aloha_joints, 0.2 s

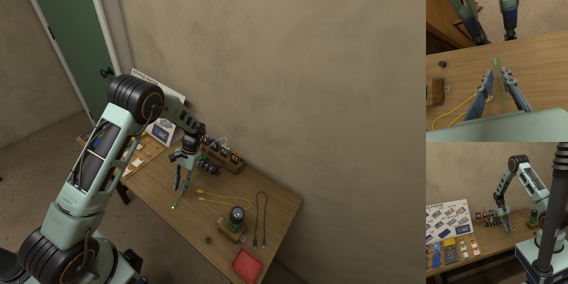R joints -8 47 -1 98 -1 62 2, 413 44 78, -45 -9 -89, -12 99 -4, 23. Torso joints 419. Base. Camera 111 -299 867, 57 37 -73, 60 -79 7
[-0.145, 0.820, -0.011, 1.714, -0.023, 1.088, 0.035, 0.17, 0.419, 0.000, 0.000, 0.000]

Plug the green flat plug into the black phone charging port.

[-0.114, 0.962, 0.003, 1.605, -0.013, 1.253, -0.013, 0.17, 0.419, 0.000, 0.000, 0.000]
